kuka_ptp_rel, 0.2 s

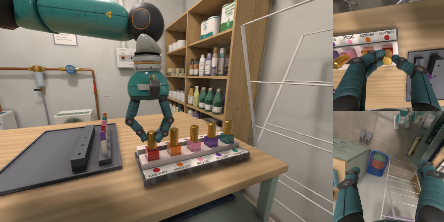R joints 156 -13 116 112 49 98 26, 329 -270 377, 0 0 -100, 0 100 0, 126, tips 0 -75 146, 12 74 147, -12 74 147. L joints 70 88 -64 124 -87 81 -161, 368 317 98, 1 0 -100, -84 54 -1, 14, tips 0 16 145, 12 -16 147, -12 -15 146. Torso joints 481. Base. Head 45 14. Camera 174 67 236, 68 69 -25, 71 -70 0

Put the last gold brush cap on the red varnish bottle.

R: PTP_REL {A1 0.05, A2 -0.07, A3 -0.01, A4 0.06, A5 -0.02, A6 0.02, A7 -0.01}
L: PTP_REL {A1 -0.10, A2 0.17, A3 0.09, A4 0.12, A5 -0.01, A6 -0.04, A7 2.09}
L: GRIP(18.6)
L: SET_thumb({thumb_x 0.0, thumb_y 3.1, thumb_z 0.3})
L: SET_index({index_x 0.0, index_y -2.7, index_z 0.1})
L: SET_middle({middle_x 0.0, middle_y -2.6, middle_z 0.2})
